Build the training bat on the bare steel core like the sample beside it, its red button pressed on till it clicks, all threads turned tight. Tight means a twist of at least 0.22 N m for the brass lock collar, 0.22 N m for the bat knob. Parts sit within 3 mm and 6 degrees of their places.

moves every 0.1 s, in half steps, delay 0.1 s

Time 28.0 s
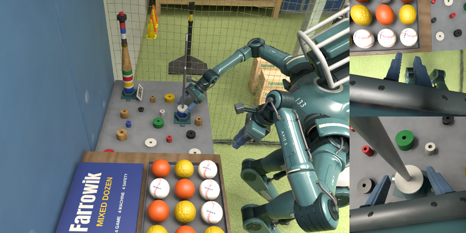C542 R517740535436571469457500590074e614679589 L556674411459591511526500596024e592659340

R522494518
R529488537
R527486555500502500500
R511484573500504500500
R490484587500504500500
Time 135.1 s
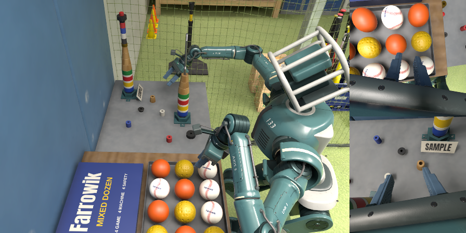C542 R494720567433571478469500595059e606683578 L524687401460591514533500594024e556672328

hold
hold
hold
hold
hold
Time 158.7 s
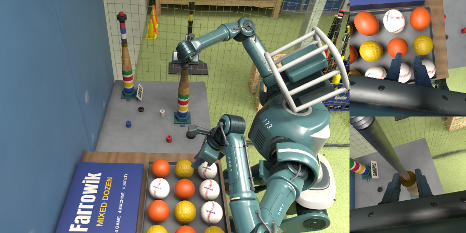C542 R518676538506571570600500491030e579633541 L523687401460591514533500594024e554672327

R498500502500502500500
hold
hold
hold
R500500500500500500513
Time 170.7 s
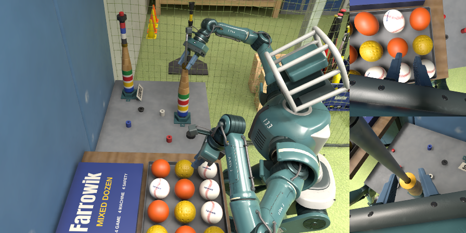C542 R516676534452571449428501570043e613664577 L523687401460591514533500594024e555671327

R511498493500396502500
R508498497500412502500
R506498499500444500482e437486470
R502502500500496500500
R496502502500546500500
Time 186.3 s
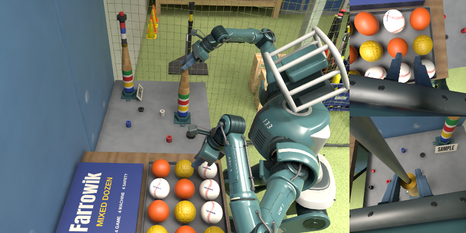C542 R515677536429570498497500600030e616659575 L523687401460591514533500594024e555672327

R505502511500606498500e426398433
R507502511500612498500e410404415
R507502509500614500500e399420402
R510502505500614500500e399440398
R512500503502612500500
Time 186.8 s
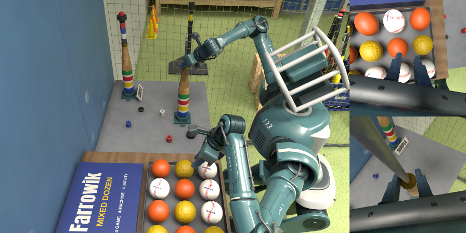C542 R516677539457571556579501561030e597636558 L523687401460591514533500594024e554672327

R510500499502596500500
R508500497502574500500
R504500498500544500500
R502500498500518500500
R500500498500504500500
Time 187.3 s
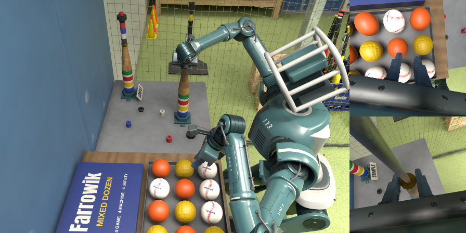C542 R519678539506571570600501490030e578633541 L523687401460591514533500594024e554671327

hold
hold
R500500500500500500513
hold
hold
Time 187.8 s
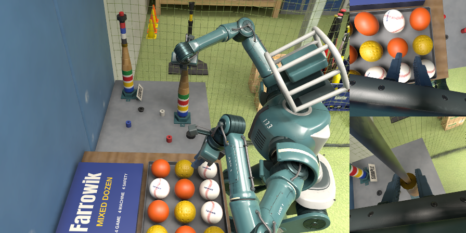C542 R519678539508571570599501489034e578633540 L523687401460591514533500594024e555672327

hold
R500500500500498500500
R498500500500480500500
R494500499500456500500
R494498499498426500500
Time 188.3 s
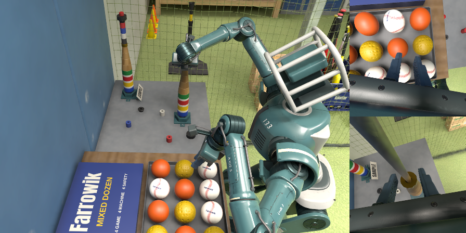C542 R518678539501570571600501498043e579633541 L523687401460591514533500594024e555672327

R492500499498404498500e583510576
R490500497498392500500e596530589
R491500493500390500500e597556596
R491500491500388500500e595580595
R493502489500390500500e589594583
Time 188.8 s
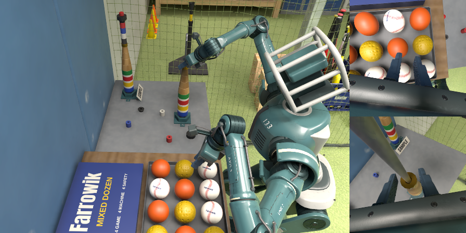C542 R516677538445571545564500577043e600639561 L523687401460591514533500594024e555672327

R495502489500396500500e574594563
R499500490500402500500e554582543
R499500490500406500500e534564527
R501500492500410500500e514550517
R503500492500410500500
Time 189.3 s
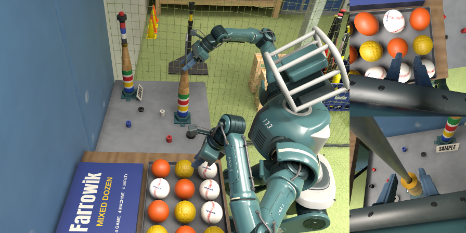C542 R515677535431571485479501598043e617660576 L523687401460591514533500594024e555671327

R505500490500408500500
R507500491500404500500
R507500491500398500500
R509500493500392502500
R509500495500402502500e403480467
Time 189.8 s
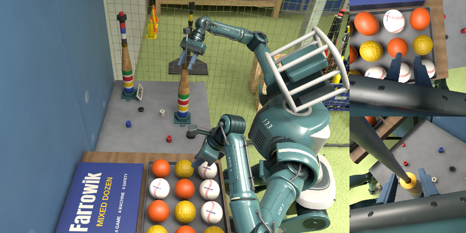C542 R517677533467571438412501548043e608664576 L523687401460591514533500594024e555672327

R508498497498422502482e413484466
R504498498500464500500e460488480
R498502500500516500500
R494502503502564500500
R491502505502594500500
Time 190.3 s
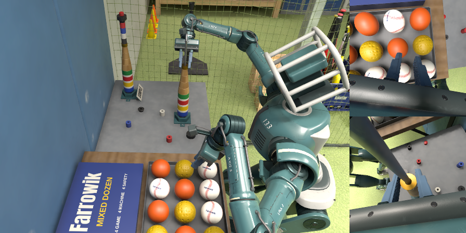C542 R518677533487571430402501519030e594661571 L523687401460591514533500594024e554672327

R491502507500604500500
R493504507500604500500
R493504509500598500500
R495504510500594498500e534490501
R497504510500592498500e513472493
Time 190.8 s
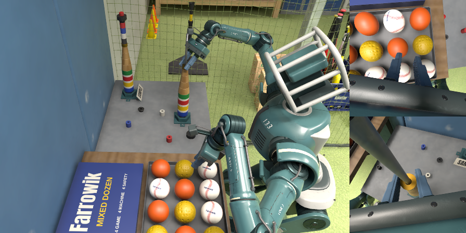C542 R516677534438571466452500588030e615665577 L523687401460591514533500594024e555672327

R499504508500592500500e493456485
R499504510500594500500e472440477
R501504510500598500500e451422463
R503504510500606498500e429408443
R507504511500610500500e413404421
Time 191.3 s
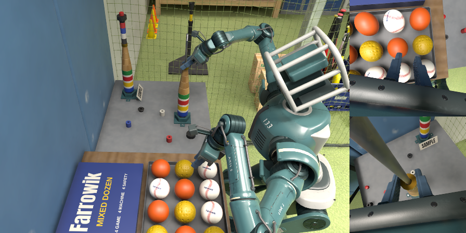C542 R515677537433571523533500594030e612652572 L523687401460591514533500594024e555671327

R507504509500612500500e404414409
R509504507500614500500e399432402
R510502505502614500500e399456400
R510502501502604500500e410480413
R510502499502584500500e430496433
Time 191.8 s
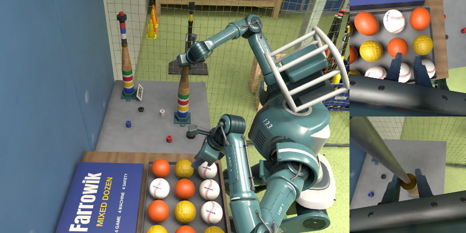C542 R517678539483571568597500524030e588633550 L523687401460591514533500594024e554671327

R506502499502558500500
R502502500502528500500
R500502500500510500500
R500502500500502500500
hold
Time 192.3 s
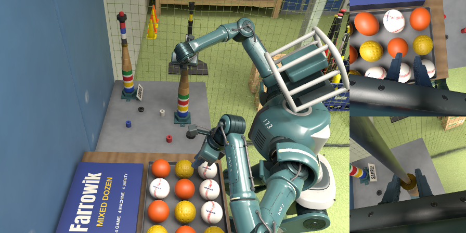C542 R519678539508571570599500489030e578633540 L523687401460591514533500594024e554672327

R500502500500500500513
hold
hold
hold
R498500500500490500500
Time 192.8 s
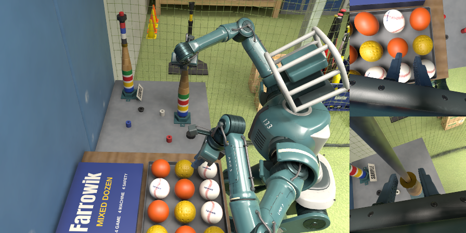C542 R519678539508571570599500489043e578633540 L523687401460591514533500594024e555672327

R496500500500468500500
R494498499500442500500
R492498499500420500500
R492500499498404500500
R490500495498398500500e590536587
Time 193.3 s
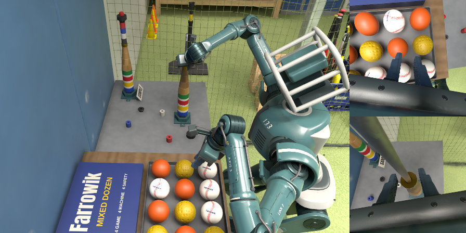C542 R517678539475571566594500535043e586633548 L523687401460591514533500594024e555672327

R491500493500398500500e592554587
R493500491500400500500e587574583
R495502491500400500500e581588574
R497502490500400500500e571590559
R497500490500402498500e552578541
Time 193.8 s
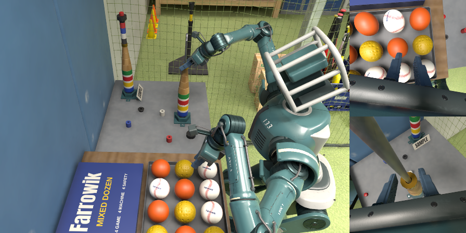C542 R516678537432571521530500595043e609649570 L523687401460591514533500594024e555672327

R499500490500406500500e536564527
R501500492500410500500
R503500492500408500500e493542511
R503500490500408500500e469532505
R505502492500418502500
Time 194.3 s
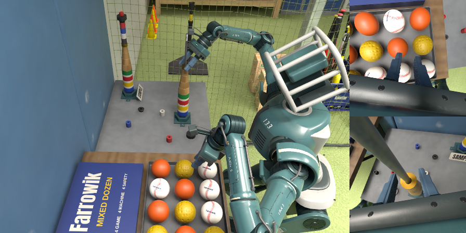C542 R516677535439571464450501586043e616665577 L523687401460591514533500594024e555672327

R505498492500432502492
R505498494500458502500
R502500496500482500492
R502500500500496500492
R500500500
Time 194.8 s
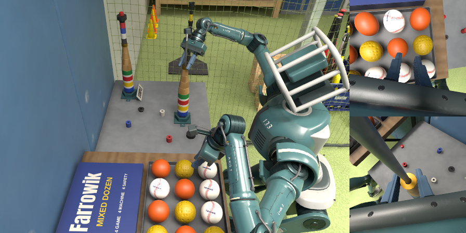C542 R517677533458570442419501559032e609666576 L523687401460591514533500594024e554672327

R500500500500502500492
hold
hold
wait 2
R500500500500514500500
R498500502502530500500
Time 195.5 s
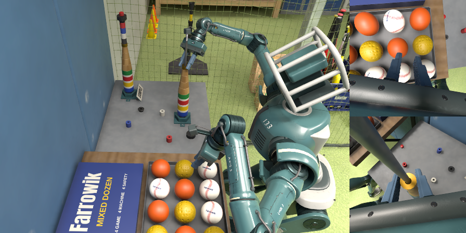C542 R516677533458570443420501560031e609666576 L523687401460591514533500594024e554672327

R498500504500538500500
R498500504500538500500
R498500502500538500500
R498502502500538498500
R498502504498540498500
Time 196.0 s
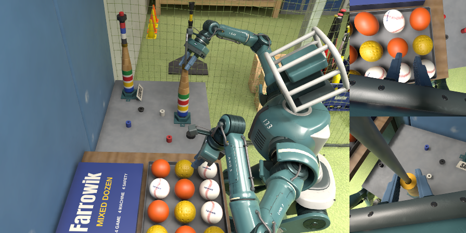C542 R516677534442570459441500581031e614667577 L523687401460591514533500594024e554672327

R500502504498540498500e510490499
R500502502498538498500
R500502502498538498500
R500502504498538500500
R500502504498538500500
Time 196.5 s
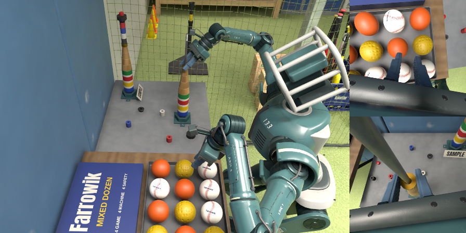C542 R515677535432570478469500595031e616665577 L523687401460591514533500594024e555671327

R500502502500540498500
R500502502500540498500
R502502504498538498500e485470489
R502502504498538500500
R502502504498540500500
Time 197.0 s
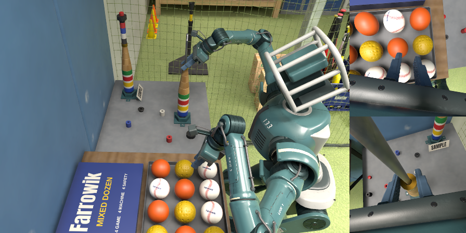C542 R515677536429570505507500600030e613660575 L523687401460591514533500594024e555671327

R502502502498540498500
R502502502498540498500
R502502502500536500500
R502502502500528500500
R500502502498520500500
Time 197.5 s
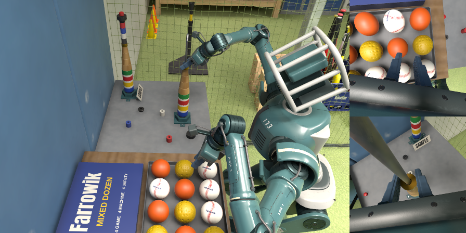C542 R516678537435570528540500592030e606653571 L523687401460591514533500594024e555671327

R500502500498516498500
R502502500498514500500
R502502500500514500500
R502502500500514500500
R500502500498514498500
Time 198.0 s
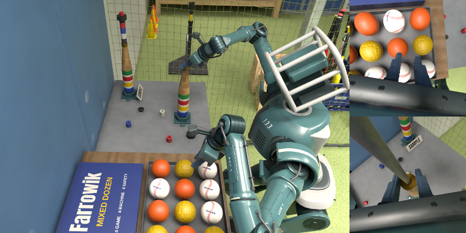C542 R516678537439570537552500585030e603650569 L523687401460591514533500594024e555671327

R500502500498514498500e491482487
R500502502500514500500
R502500500500514500500
R502500500500514500500
R502500500498514500500
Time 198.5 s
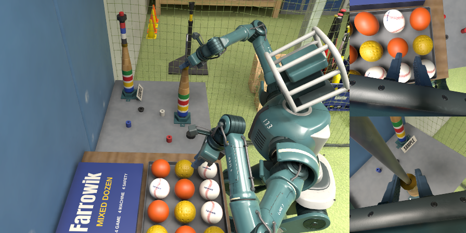C542 R516678538443570543561500579030e600646566 L523687401460591514533500594024e555672327

R502500500498514500500
R502500500500514500500
R500500500500516500500
R502500500500516500500
R502500500500516500500
